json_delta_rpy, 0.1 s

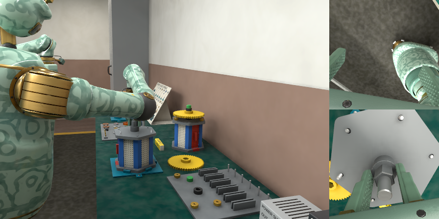R 558 -12 199, 0 0 -100, -44 90 0, 35. L 382 399 322, 0 1 -100, 0 -100 -1, 110. Base. Camera -184 -834 487, 74 65 -20, 66 -75 1

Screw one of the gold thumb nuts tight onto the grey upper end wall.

{"right": {"position": {"x": -0.3, "y": 0.6, "z": 3.5}}}
